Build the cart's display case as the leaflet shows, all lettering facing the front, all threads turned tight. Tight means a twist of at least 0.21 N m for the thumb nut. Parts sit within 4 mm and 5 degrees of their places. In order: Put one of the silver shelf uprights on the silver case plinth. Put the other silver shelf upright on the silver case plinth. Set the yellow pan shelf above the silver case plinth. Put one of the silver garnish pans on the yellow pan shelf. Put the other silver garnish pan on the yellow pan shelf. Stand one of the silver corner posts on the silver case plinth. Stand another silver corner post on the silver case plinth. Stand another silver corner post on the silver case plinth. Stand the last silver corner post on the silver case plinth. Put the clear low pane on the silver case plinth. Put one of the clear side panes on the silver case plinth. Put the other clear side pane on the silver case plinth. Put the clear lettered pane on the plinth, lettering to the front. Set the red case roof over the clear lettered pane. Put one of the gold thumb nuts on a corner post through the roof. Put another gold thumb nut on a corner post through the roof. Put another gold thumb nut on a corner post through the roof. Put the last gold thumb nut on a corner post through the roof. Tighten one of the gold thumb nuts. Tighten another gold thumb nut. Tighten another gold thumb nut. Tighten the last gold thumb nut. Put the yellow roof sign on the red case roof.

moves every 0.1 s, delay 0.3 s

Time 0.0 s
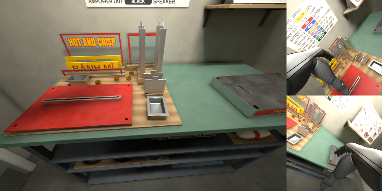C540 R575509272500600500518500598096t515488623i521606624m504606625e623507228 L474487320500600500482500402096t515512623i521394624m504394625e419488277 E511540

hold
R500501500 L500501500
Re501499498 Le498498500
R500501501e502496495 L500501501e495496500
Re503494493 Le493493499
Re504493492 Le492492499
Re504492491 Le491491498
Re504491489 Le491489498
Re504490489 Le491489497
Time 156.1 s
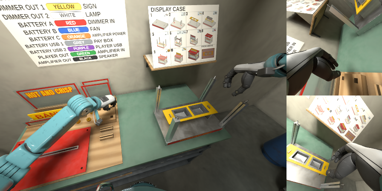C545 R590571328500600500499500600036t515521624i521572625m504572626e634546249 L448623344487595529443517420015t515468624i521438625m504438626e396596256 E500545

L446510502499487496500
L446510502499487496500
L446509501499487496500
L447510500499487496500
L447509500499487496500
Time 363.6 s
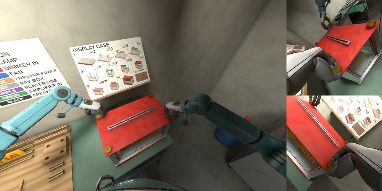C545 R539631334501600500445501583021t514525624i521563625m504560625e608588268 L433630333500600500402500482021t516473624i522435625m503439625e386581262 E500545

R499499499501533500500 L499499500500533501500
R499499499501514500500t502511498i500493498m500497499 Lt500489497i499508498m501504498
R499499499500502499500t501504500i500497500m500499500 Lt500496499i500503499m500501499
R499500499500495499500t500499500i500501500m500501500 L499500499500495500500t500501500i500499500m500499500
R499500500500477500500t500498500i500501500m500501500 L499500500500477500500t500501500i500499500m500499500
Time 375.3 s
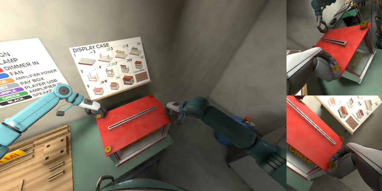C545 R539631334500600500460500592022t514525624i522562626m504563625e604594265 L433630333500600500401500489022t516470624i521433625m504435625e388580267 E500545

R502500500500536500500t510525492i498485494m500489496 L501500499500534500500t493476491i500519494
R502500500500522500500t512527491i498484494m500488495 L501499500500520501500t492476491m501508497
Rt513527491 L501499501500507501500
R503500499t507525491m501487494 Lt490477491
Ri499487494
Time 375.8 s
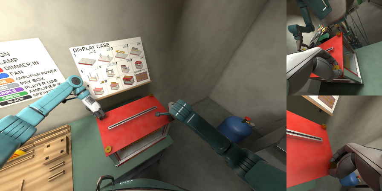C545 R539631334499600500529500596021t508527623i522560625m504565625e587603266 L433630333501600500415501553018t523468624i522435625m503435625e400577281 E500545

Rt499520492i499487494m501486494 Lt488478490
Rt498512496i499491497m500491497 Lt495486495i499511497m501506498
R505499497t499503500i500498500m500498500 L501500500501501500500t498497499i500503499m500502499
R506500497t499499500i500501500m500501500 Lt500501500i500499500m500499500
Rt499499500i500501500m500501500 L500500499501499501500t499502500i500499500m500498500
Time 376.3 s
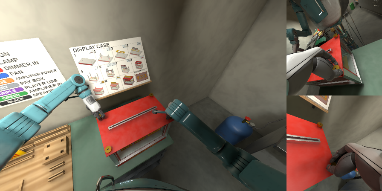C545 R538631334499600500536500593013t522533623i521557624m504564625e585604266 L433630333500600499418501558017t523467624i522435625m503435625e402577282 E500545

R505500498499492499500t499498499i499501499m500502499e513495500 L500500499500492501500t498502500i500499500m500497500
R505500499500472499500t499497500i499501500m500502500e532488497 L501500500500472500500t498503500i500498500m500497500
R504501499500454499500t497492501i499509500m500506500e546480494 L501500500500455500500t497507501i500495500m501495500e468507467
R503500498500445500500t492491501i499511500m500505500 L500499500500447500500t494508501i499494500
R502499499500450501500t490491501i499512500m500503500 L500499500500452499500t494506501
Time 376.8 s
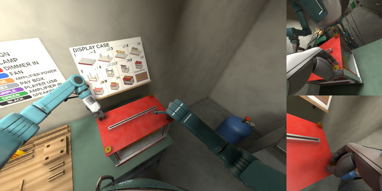C545 R539631334500600500532500595019t523530623i522561625m504567626e587603266 L433630333500600500416500554022t524470623i522432625m503433625e400577281 E500545

R500498501500471501500t493496501i500505500 L501499500501471499500t494503500i499500500
R499499501500490501500t498500501i500501500
Ri500498500
Rt501505500i500497500m500496500 Lt499496500i500503500m500503500
Rt500507500i500496500m500495500 L500500500t499495500i500505500m500505500
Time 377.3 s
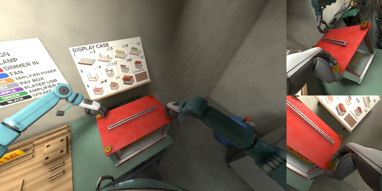C545 R539630334501600500458500591038t515519624i521574625m504572625e605593266 L433630333500600500402500481035t518478624i521426625m504428625e386579265 E500545

Ri500496500m500495500 Li500505500
Rt500505500i500496500m500495500 Lt500496500i500505500m500505500
Rt500500499i500496500m500495500 Lt500496500i500501500m500505500
Ri500496500m500495500 Lt500501500
Ri500495500m500494499 Lt500498499i500503499m501500500
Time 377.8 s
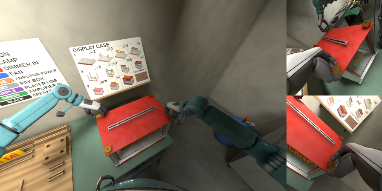C545 R539630334500600500456500590028t515525625i521569625m504567625e605592265 L433630333500600501402500480027t515474624i521431626m504432625e386579265 E500545

Rt501504499i500499499m500499499 Lt501487496i499511497m501503498
Rt502516497i500494498m500497498 Lt502477493i499516495m501506497
Rt503526493i500488496m500494497 Lt502476492i499517495m500508497
R500500500500504500500t503530490i499484494m500491496 L500500500500504500500i499517494
R499500500500517500500i499483494 L500500500500516500500t503476492i499518494
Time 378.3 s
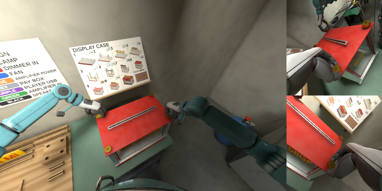C545 R539630334500600500456500590025t515524624i521565625m504562626e605592265 L433630333500600501402500480024t515472624i521433625m504434625e386579264 E500545

R499500500500530500500m501490496 L500500501500528500500
R499500501500535500500 L500500501499533500500t502476491
R499500501500536500500t508528490 L501500500499533500500t499479493i500517495m501505498
R500500500500537499500 L501500499500533500500t496477492i500519494m501505498
R500500500500533499500t515528490i499486495m500489496 L501500499500530500500t494475491i500520494m501505498
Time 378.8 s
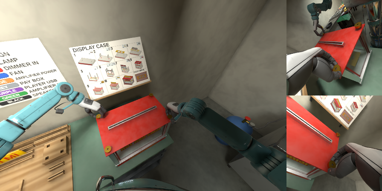C545 R539630334500600500478500597021t511528624i521564625m504563625e601596265 L433630333500600501400500502021t518471624i520433625m504436624e389579269 E500545

R500500500500520500500 L500500499500518501500t491475491
Rt517528490m500487495 Li501521493
Lt488477491
R501500499500501499500t518529490 L500500498500501500500
Lt487476490i499520493
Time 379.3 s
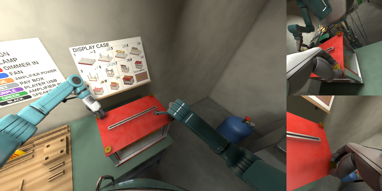C545 R539630334500600500532500595020t506528623i522561624m504564626e587603266 L434630333501600500413501550019t525469624i520433626m503438624e400577281 E500545

Li498517494m501509496
R501500500t510519494i498491497m500491496 Lt495485495i498511497m501506498
Rt502505499i499498499m500498499 Lt499496499i500502499m500502499
Rt499499500i500501500m500501500 Lt501500500i501499500m500499500
Rt499499500i500501500m500501500 Lt500501500i501499500m500498500
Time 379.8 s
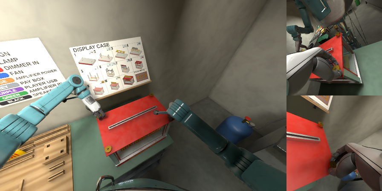C545 R539630334500600500533500595021t510528624i523562624m504565626e586603267 L433630333500600500414500551019t520469624i522436625m503435625e399577281 E500545

Rt500498500i500502500m500502500 Lt499502500i500499500m500498500
Rt501498500i500502500m500502500 Lt499502500i500498500m500497500
Rt502494500i500507500m500507500 Lt497507500i499493500m500493500
Rt504494500i499510500m500507499 Lt494509500i499493500m501494500
Rt504496500i499508500m500505499 Lt492509500i499495500
Rt504499500i499502500 Lt495504500i499499500
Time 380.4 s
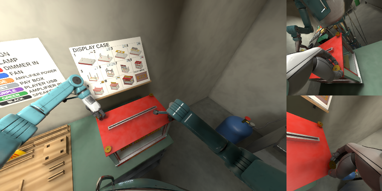C545 R539630334500600500533500594027t509525624i523566625m504567626e586603267 L433630333500600500414500551024t523472624i523433625m503433625e399577281 E500545

R500498500500499500500 L500498500500499500500t498500500
R500491500500495500500 L500491500500495500500
R500483501500491500500 L500483500500491500500
R500478500500486500500 L500478500500486500500
R500478500500479500500e521486505 L500479500500479500500
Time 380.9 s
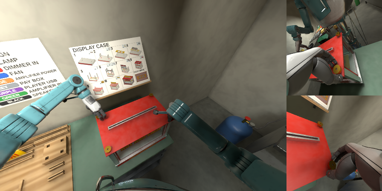C545 R539630334500600500533500594039t514520624i522573625m504574625e586603267 L433630333500600500414500551039t515481624i522427625m504427625e399577281 E500545

R500487500500465500500 L500488500500467500500
R500496501500453500500 L500496500500457500500e472501468
R500500500500449501500 L500500500500453500500
R500500500499448501500 L500500500500453499500
R500500501499448501500 L500500501500453499500
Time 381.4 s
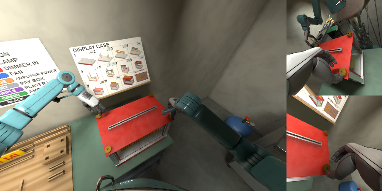C545 R539621334501600500497500600038t514520624i522573625m504574625e595597268 L433621333500600501402499518038t516480624i521427625m504427625e391576274 E500545

R500500501500448501500 L500500501500452500500
R500500501500448501500 L500500500500452500500
R500500501500448500500 L501500500500453499500
R499500500500448500500 L500500501501452499500
R498500500500448501500 L500500502501452500500
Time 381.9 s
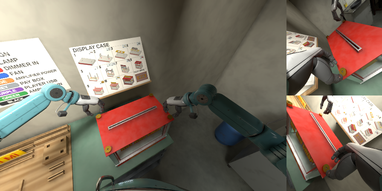C545 R539621334501600500417501555038t514520624i522573625m504574625e608585271 L433621334499600500423499436038t516480624i521427625m504427625e380575258 E500545

R499500500500448501500 L499500502500452500500
R499500499500454500500 L499500501500457500500
R500499499500473500500 L499500500501475500500
hold
hold
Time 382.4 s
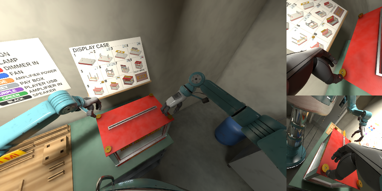C545 R539621334500600500407500464038t514520624i522573625m504574625e596579286 L434621334500600500499500400038t516480624i521427625m504427625e383582257 E500545

R500500500 L501500500499500500500
hold
hold
hold
hold
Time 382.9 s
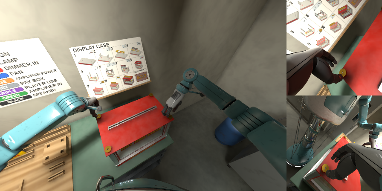C545 R538621334499600500418499443038t514520624i522573625m504574625e591577290 L433620334500600500521500402038t516480624i521427625m504427625e387586259 E500545

L500500499
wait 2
R516499500500501500500
R532497500500503500500
R543496500500505500500 L501500500
R548495500499506500500
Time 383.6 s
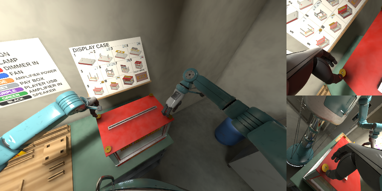C545 R539621334500600500418499443038t514520624i522573625m504574625e591577290 L433620334500600500521500402038t516480624i521427625m504427625e387586259 E500545

R550495499499506500500
R549495498500506500500
R549494498500507499500
R549494497500507499500
R549494496500506500500
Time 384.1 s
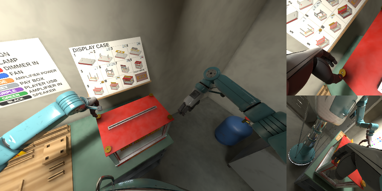C545 R563618334499600499413499451038t514520624i522573625m504574625e603575284 L434621334500600500521500402038t516480624i521427625m504427625e387586259 E500545

R548494496500506500500
R541494496500506500500
R531496496501505499500
R517498498
hold
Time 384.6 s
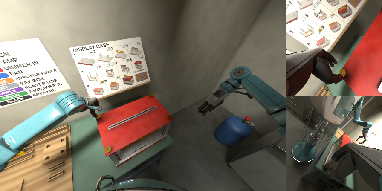C545 R589615332499600500407499463038t514520624i522573625m504574625e614570277 L434620334500600500521500402038t516480624i521427625m504427625e387586259 E500545

hold
hold
hold
B500499506
B500497516
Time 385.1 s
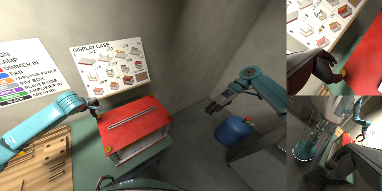C545 R595614332500600500406500465038t514520624i522573625m504574625e617568274 L434621334500600500521500402038t516480624i521427625m504427625e387586259 E500545

B501494528
B502491539
B502489548
B502487556
B502486564
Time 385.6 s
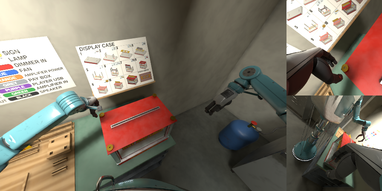C545 R595614332500600500406500465038t514520624i522573625m504574625e617568272 L434620334500600500521500402038t516480624i521427625m504427625e388586260 E500545

B503485569
B503484573
B503483575
B503483576
B503483574
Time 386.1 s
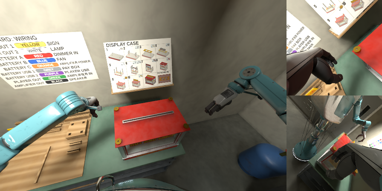C545 R595614332500600500406500465038t514520624i522573625m504574625e617568271 L434620334500600500521500402038t516480624i521427625m504427625e387586262 E500545

B503484571
B503485567
B502487560
B502489552
B502490543
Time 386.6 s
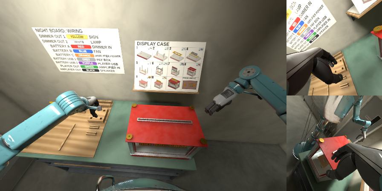C545 R595614332500600500406500465038t514520624i522573625m504574625e617568271 L433620334500600500521500402038t516480624i521427625m504427625e387586261 E500545

B501492533
B500495523
B500498511
hold
hold
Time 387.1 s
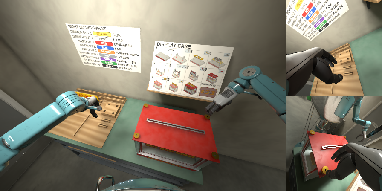C545 R595614332500600500406500465038t514520624i522573625m504574625e617568273 L433621334500600500521500402038t516480624i521427625m504427625e387586259 E500545

hold
hold
hold
hold
R500508501 L517501493500506500500
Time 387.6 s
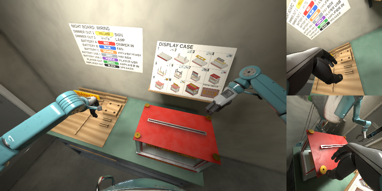C545 R595614332500600500406500465038t514520624i522573625m504574625e617568274 L434621334500600500521500402038t516480624i521427625m504427625e387586259 E500545

R500516502 L535502485499513500500
R500518502500499500500 L547502480499517500500
R500516501 L551501478500518500500
R500510500 L552501477500519500500
R500503500 L551501476499519500500
L551501475500519500500
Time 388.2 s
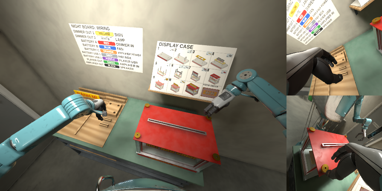C545 R595619332500600500406500465038t514520624i522573625m504574625e615570275 L446621329500600499505499400038t516480624i521427625m504427625e391589260 E500545

L551501474500519499500e522509511
L550501472500519499500
L548500473500519499500
L541499476500517500500
L532499480500513500500
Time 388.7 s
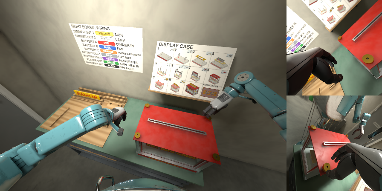C545 R595622332500600500406500465038t514520624i522573625m504574625e615571275 L474622316499600499471499404038t516480624i521427625m504427625e402595266 E500545

L519499489500507499500
hold
L500500500
hold
hold
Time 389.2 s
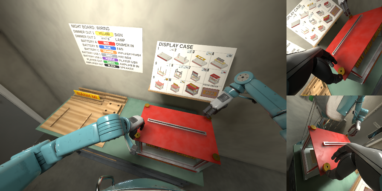C545 R595622332500600500406500465038t514520624i522573625m504574625e614571275 L493621305500600500447500415038t516480624i521427625m504427625e413599270 E500545

hold
hold
R500508500 L500509500
R500516500 L500516500
R499519500 L500519500
R499517500 L500517499
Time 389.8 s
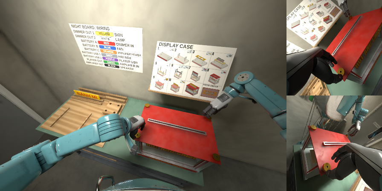C545 R595622332500600500406500465038t514520624i522573625m504574625e615571275 L493621305500600500447500415038t516480624i521427625m504427625e413599270 E500545

R500511499 L500510500
hold
hold
Rt501503500i499499500m500497500 Lt499498500i500503500m500502500
Rt501505500i499497500m500495500 Lt499496500i500505500m500504500
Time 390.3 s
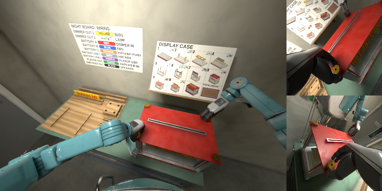C545 R595630332500600500407500465038t514520624i522573625m504574625e613574275 L493629305500600500447500415038t516480624i521427625m504427625e412601266 E500545

Lt500496500
Rt500504500i500497500m500495500 Lt500496500i500505500m500504500
Rt500498500i500497500m500495500 Lt500496500i500505500m500504500
Rt500498500i500497501m500495500 Li500505500m500504500
Ri500497501m500495500 Lt500501500i500505500m500504500
Ri500497500m500495500 Li499500500m500504500
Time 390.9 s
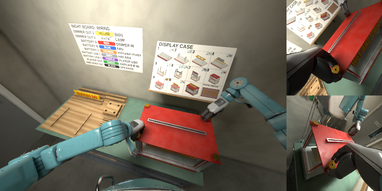C545 R595630332500600500406500465030t515524624i521570625m504569625e613574275 L493629305500600500447500415029t515476624i521432625m504431625e412601266 E500545

Ri500494500m500495500 Lt500499500i499502499m500499500
Ri500494500m500495500 Lt500493499i499505498m500501499
Rt500502500i500499500m500499500 Lt501488498i500509498m500502499
Rt501507499i500497498m500499498 Lt501487497i500510498m500504499
Rt501512498i500494497m500497498
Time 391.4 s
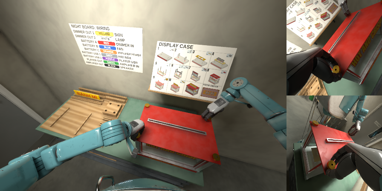C545 R595630332500600500407500465026t515522624i521565626m504561626e613574275 L494629305500600500447500415026t515475624i521435626m504434625e412601266 E500545

Rt501514497i500491497m500496498 Lt501488497i499510497m500504499
hold
Rt501513497i499490497m501494498
Rt501508499i499493499m501495499
hold
Ri500493498
R501500500499503500500t500509498m500496498 L500500500500504500500
R501501500500522500500 L499501500500522500500
R502501500500542500500t501511498i499492498 L499501500500542500500
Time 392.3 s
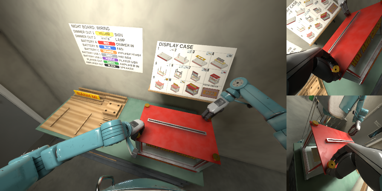C545 R595630332500600500406500465022t515525624i521564626m504560626e613574275 L494629305500600500447500415022t515473624i521436626m504435625e412601266 E500545

R502500500500552500500t501513497i499492498m500495498 L499501499500552500500
R502500500500554500500t502513497i499491498e529492452 L499501500500553500500t500486497i500511497m501504499
R502500500500553500500t503513497i500490497 L499500500499552500500
R502501499500551501500 L499500500499550500500
R502501499501547501500 L500500500500546500500t500486496
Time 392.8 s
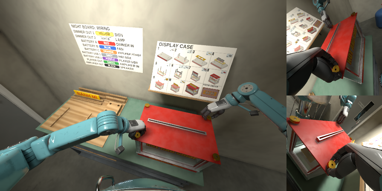C545 R595630333501600500401501514022t514525624i521564625m504561625e621575263 L493629305500600500412500453022t516473624i521436626m504436625e404592272 E500545

R501501498501542500500 L500500500500543500500
R499501498500541500500e502505484 L500501500500542500500
R499501498500544501500e493525486 L500501500500544500500
R500501498500548501500 L500500500500547500500
R500501499500551500500 L500500500500551500500
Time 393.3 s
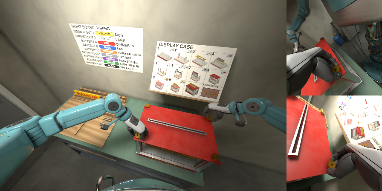C545 R596630333501600500448501586022t515526624i522564625m504561625e631567246 L493629304500600500407500537022t516473624i522436626m504436625e409582284 E500545

R500500499501554500500 L500501500500553500500
R500500499501555500500 L500500500500554500500e545482516
R500500499500553500500 L501500500501552501500e542474516
R499500499500535499500 L501500500501535501500e527478511
R499500500500515499500t503511498i499493498m500495498 L500500500500515501500t500488497i499508497m500502499
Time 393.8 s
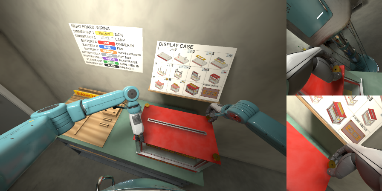C545 R596630332500600499533501594022t514525624i522564625m504561625e623583244 L493629304501600500470501595022t516474624i522437626m504436625e428577294 E500545

R499500500500503500500t501504499i499497499m500498499 L500500499500502500500t500496499i499503499m500501500
R499500500500496500500t500499500i500501500m500501500 L500500499501496500500t500501500i500499500m500499500
R499500500500479500500t500499500i500501500 L501500500501479500500t500501500i500499500e484501499
R499500500500460500500t500498500i501502500m500502500 L501501500500460500500t500501500i500498500m500498500
R499500500500450500500t500498500i500502500m500502500 L501500499500449500500t500502500i500498500m500497500
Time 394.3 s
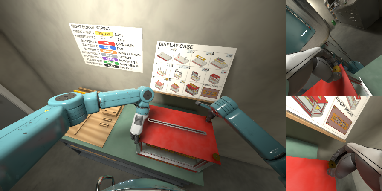C545 R596630332500600500575500566022t514525624i522564625m504561625e612593252 L492629305500600499521501598023t516474624i522437625m504436625e440569299 E500545

R499500500500447500500t500495500i500506500m500507500 L500500499500447500500t500505500i500495500m500494500e454508488
R499500500500450501500t501497500m500511499 L499500500500450500500t500505500i500493500
R500499500500454501500t501500500m500508500 L499500501500455499500t500503500i499495500m500496500
R501499501500457501500m500504500 L500501500500457499500t500499500
R502500501500458500500i499501500 L501500500500458500500
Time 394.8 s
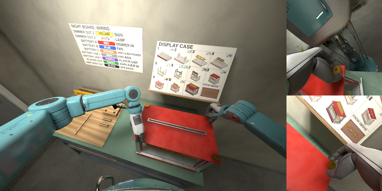C545 R596630332501600499516501599029t514522624i522568626m504565626e625580243 L493629304500600500453500588030t516478624i522433626m504432625e423572296 E500545

R501500501500459500500 L501500500500458500500e473499486
R499500501500456501500 L500500500500456500500t499499500e476508481
R499500500500451501500 L500500499499452499500e483526472
R498499500501447501500 L500501500500449499500e492534470
R498499500501446500500t500501500i500499500m500499500 L500501501500447500500t500498500i500502500m500501500
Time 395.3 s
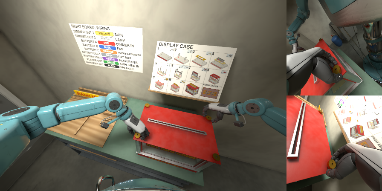C545 R596630332501600499440501580035t515521624i521572625m504573625e629571247 L493629305499600501404499527035t516479624i521428626m504428625e405574287 E500545

R499500500500446500500t500505500i500495500m500495500 L501500502500446500500t500494500i500506500m500505500
R500500499500446499500 L501499502501446500500i500506500
R500500499500462499500t500504500i500495500m500495500 L500499502501461500500t500495500i500507500m500505500
R500500500499484499500t500499500i500494500m500495500 Lt500500499i500507500m500505500
Ri500497500m500495500 Li500502500m500505500
